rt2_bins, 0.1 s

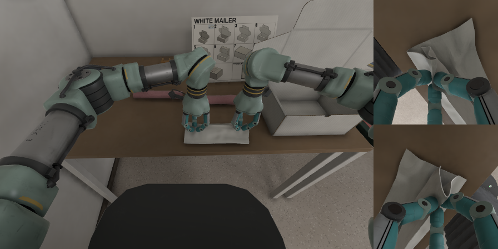R 492 -202 61, -8 0 -100, -100 -4 8, 5, tips 0 -5 145, 10 8 147, -10 8 147. L 485 -30 62, -8 0 -100, 100 5 -8, 5, tips 0 5 145, 10 -8 147, -11 -8 147. Base. Head 0 50. Camera 104 -1 535, 64 0 -77, 0 -100 0

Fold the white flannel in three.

0 131 128 126 128 131 129 254 128 128 128 128 128 128 128 128 128 130 128 126 128 131 129 255 128 128 128 128 128 128 128 128 128 128 128 128 128 128
